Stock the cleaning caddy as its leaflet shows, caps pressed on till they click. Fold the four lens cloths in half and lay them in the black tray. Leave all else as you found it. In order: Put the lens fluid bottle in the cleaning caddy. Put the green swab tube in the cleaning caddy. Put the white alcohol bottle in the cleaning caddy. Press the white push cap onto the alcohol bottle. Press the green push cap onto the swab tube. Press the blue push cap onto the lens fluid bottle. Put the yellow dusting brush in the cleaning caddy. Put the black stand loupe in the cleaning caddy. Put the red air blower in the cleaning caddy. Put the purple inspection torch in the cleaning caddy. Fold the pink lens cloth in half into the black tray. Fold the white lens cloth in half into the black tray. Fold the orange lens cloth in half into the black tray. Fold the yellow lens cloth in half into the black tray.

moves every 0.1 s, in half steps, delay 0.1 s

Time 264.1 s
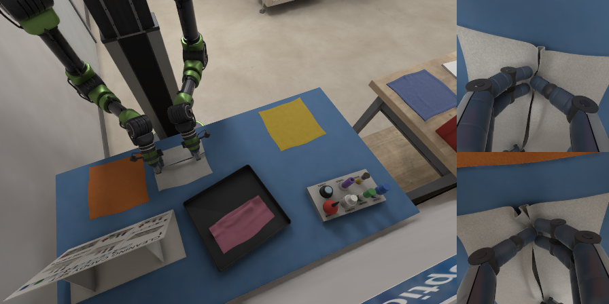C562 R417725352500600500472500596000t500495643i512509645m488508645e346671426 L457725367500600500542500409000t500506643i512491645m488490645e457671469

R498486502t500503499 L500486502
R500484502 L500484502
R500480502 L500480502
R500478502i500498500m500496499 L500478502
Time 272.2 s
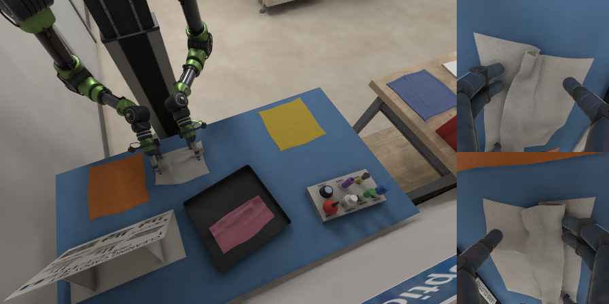C562 R415723356511595471472531591073t500453646i512543646m488543647e330668434 L456723372512595471541468415072t500547646i512458647m488457646e463667487

R488502529i500507501 L488504529i500491500m500494500
R488502529m500506500 L490504531i500491500
R486502531i500507500 L488504531i500490500
R486504533i500508500 L490504531
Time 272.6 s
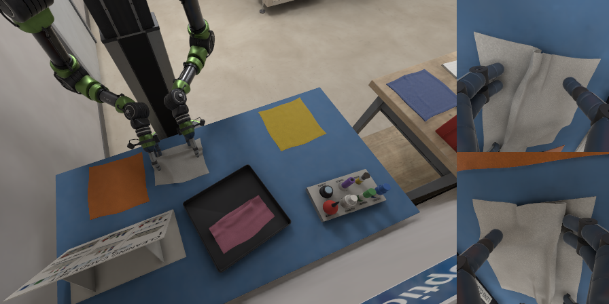C562 R414722360511595471471531591074t500453646i512543647m488545647e326667434 L454722376512595471541468414073t500547646i512457647m488455646e466666489

R486504531 L490504531i500489499m500494500
R486504531i500508500 L490504531
R486504531i500509500 L490504531i500489499
R488504531 L490504529
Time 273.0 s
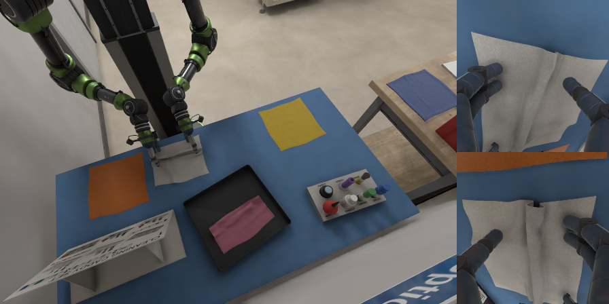C562 R412722365511595471472531591074t500453646i512544647m488546647e323666434 L452722380512595471541468415074t500547646i512456646m488454646e468665491

R488504529 L490504529i500490500
R488504527 L490506527
R488504527i500510499 L490506527
R488504525 L492506526
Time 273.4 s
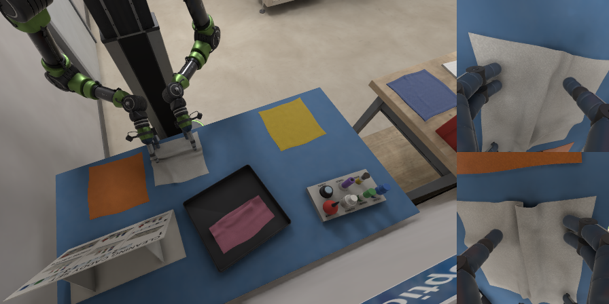C562 R410722370511595471471531591074t500453646i512544647m488546647e319664433 L450722384512595471541468414075t500547646i512455646m488454646e472664494

R488504523i500510499 L492506524
R489504521 L493506522
R491504519 L495506522
R493504518 L495506520m500495500
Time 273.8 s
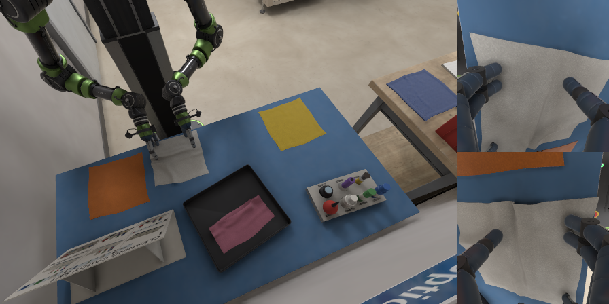C562 R409722373511595471471531591075t500453646i512546646m488546647e316663432 L449722387512595471541469414075t500547646i512455646m488454646e475663495

R493504514m500503500 Li500489500
hold
hold
Ri500508500
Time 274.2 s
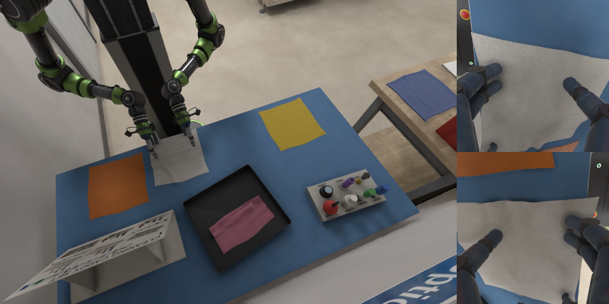C562 R408722375511595471472531591075t500453646i512546646m488546647e315663431 L448722389512595471541469414074t500547646i512455646m488454646e476663495

hold
Li500488500m500495501
R498502502t500508500i500493501m500493500 L500504506t500492500i500506501m500507501
R498498500502502500500t500512500i500488501m500488500 L500500504502500502500t500488500i500511500m500512500
R498492498504504500500t500512500i500488500m500488500 L502496502504502502500t500488500i500512500
R501486492506504500500t500512500i500488500m500488500 L504488494506502502500t500488500i500512500m500512500
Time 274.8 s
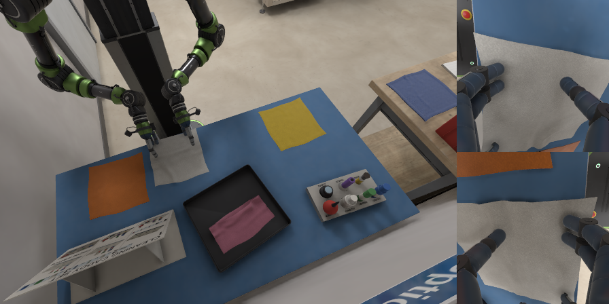C562 R408722375511595472472530591060t500462646i512539647m488538647e315663431 L448723390511595472541470414059t500538646i512462647m488462647e476663495

R503488488508504503500t500505500i500495500m500495500 L505486490508504503500t500498500i500502500m500502500
R503492486510504505500t500505500i500495500m500495500 L505490484510504503500t500494499i500504499m500505499
R505496484512504505500t500502500i500499500m500499500 L505496480514504505500t500499500i500501500m500501500
R507500480514504505500t500505498i500496499m500496499 L508502474516502505500t500495499i500504499m500503499
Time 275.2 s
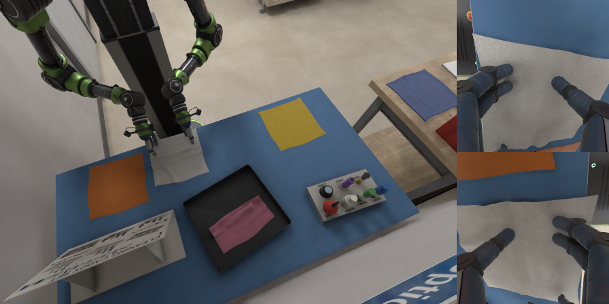C562 R408721373509597476474525593044t500470646i512531647m488530647e319664433 L449721388509597476540475412044t500530645i512469646m488469646e471664495

R508504474516502505500t500501500i500497500m500497500 L510504469518504507500t500498500i500503500m500503500
R510506469518502505500t500503500i500498500m500498500 L512504465518504507500t500498500i500502500m500502500
R510506467520504507500t500506499i500496499m500496499 L512506465518504507500t500495499i500504500m500504500
R510506469522504507500t500499500i500499500m500499500 L510506465518504505500t500499500i500501500m500501500
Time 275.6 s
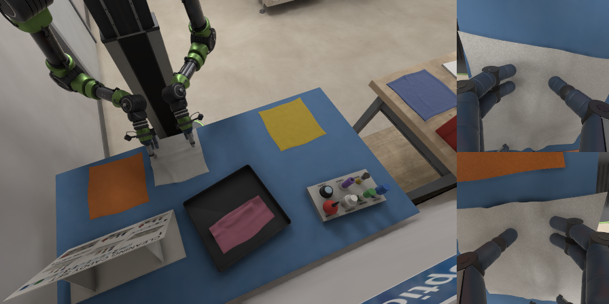C562 R410721369506599486475515596038t500473645i512528647m488528646e328667434 L451721383504599486539486409039t500528645i512472646m488471646e464667488

R510506471520504507500 L510506467518504505500t500501500m500501500
R508506472518504505500 L510506469518504505500t500503501
R506506476516504505500 L510506475516502505500
R505504482512502505500 L507504478514502505500
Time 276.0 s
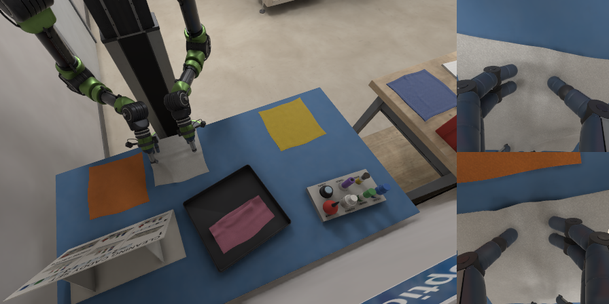C562 R411723364501600497477503597038t500472645i512527646m488527646e337670432 L452723377501600497537497407037t500528645i512473646m488473646e459670479

R505506488508502503500 L505506484510502503500
R502508494 L503508490
R500512496502500500500 L500512496
R500512500 L500512498
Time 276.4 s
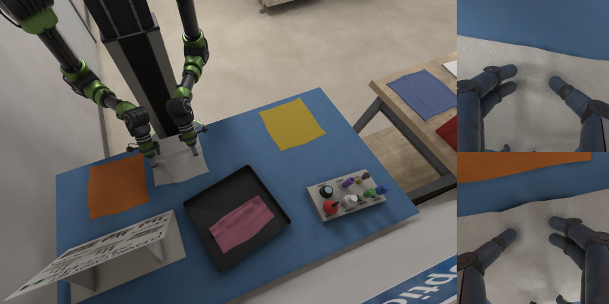C562 R412724362500600502478498598038t500472645i512527646m488527646e340670430 L453724374499600503536503407038t500528646i512473646m488473646e458670475

R500512500 L500512500500500500500
R500510502 L500510502
R500508502 L500508502
R498508502 L498510504
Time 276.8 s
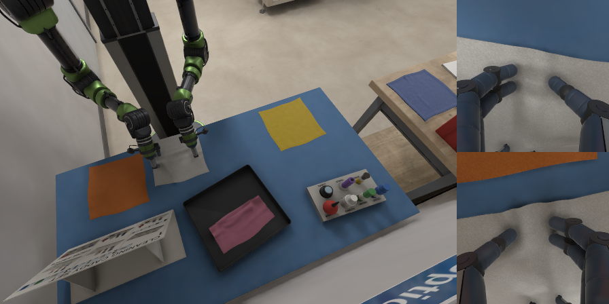C562 R412726361500600502478498597038t500472645i512527646m488527646e340670430 L454726374499600503536503407038t500528645i512473646m488473646e458670475

hold
hold
hold
Rt500502501i500498500m500498500 Lt500498500i500502500m500502500
